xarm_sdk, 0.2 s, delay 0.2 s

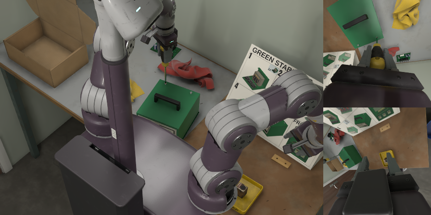R 428 -255 1099, 27 41 -87, -17 -87 -47, 54. L 490 317 1090, 1 0 -100, 34 94 1, 33. Base. Camera -529 -502 2313, 51 41 -76, 63 -78 0
right.set_servo_cartesian([427.7, -255.2, 1098.7, -151.7, -9.6, -16.4])
right.set_gripper_position(486)
left.set_servo_cartesian([490.4, 316.7, 1089.6, 179.5, 0.6, 160.1])
left.set_gripper_position(298)
base.move(0.0, 0.0, 0.0)

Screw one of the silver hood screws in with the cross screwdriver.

right.set_servo_cartesian([428.4, -255.4, 1098.5, -151.7, -9.5, -16.4])
left.set_servo_cartesian([492.8, 317.7, 1086.7, 179.4, -0.3, 104.9])
left.set_gripper_position(0)
base.move(0.0, -0.2, 0.0)
